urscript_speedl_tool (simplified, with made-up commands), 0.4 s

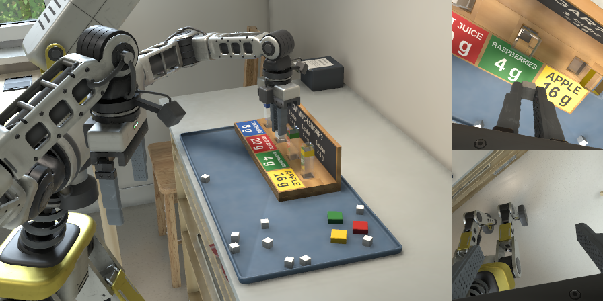R -164 447 777, 0 100 0, -16 0 -99, 110. L 91 643 1395, 0 100 -1, 51 0 -86, 15. Base. Camera 1624, -3 45 89, 100 6 0

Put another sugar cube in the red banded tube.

right: speedl(in_tool([0.000, 0.000, 0.000, 0.00, 0.00, 0.00]), a=5)
right: rq_move(0)
left: speedl(in_tool([0.109, -0.156, -0.050, 0.00, 0.01, 0.53]), a=5)
left: rq_move(229)
set_base([0.000, 0.000, 0.000])
